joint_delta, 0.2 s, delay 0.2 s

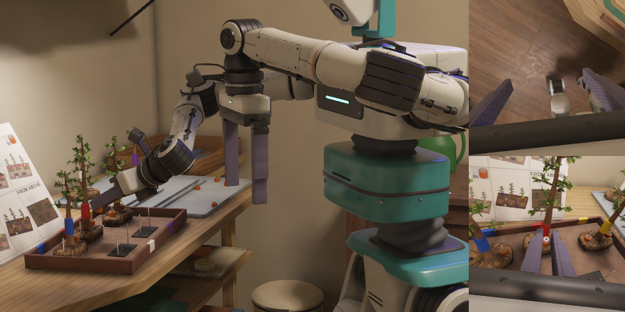R joints 80 32 -102 96 28 -106 119, 587 -309 105, 52 -69 -50, -80 -61 1, 15. L joints 106 42 -86 109 -74 99 -111, 408 165 231, 0 0 -100, 0 -100 0, 128. Torso joints 362. Base. Camera 853 1406 559, -32 -93 -20, -94 33 -2

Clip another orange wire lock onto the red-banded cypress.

R497468492392494580471485 L500501500500500500499500 B500500500
